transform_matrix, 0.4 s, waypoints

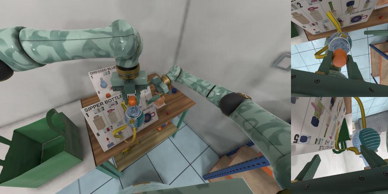R 506 -51 1088, -29 86 -41, -95 -32 0, 100. L 387 12 1178, -1 1 -100, -1 -100 -1, 35. Base. Camera 121 -10 1461, 70 -8 -71, -12 -99 0
right matrix: 0.138 -0.946 -0.294 0.506 -0.389 -0.324 0.862 -0.051 -0.911 -0.004 -0.413 1.088; gripper: 0.100
left matrix: 1.000 -0.006 -0.009 0.387 -0.006 -1.000 0.012 0.012 -0.009 -0.012 -1.000 1.178; gripper: 0.035
base: 0.000 0.000 0.000

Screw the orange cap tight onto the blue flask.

right matrix: 0.137 -0.946 -0.294 0.507 -0.389 -0.324 0.862 -0.051 -0.911 -0.004 -0.413 1.088
left matrix: 1.000 -0.006 -0.008 0.388 -0.006 -1.000 0.010 0.012 -0.008 -0.010 -1.000 1.178; gripper: 0.025
base: -0.011 0.013 0.010
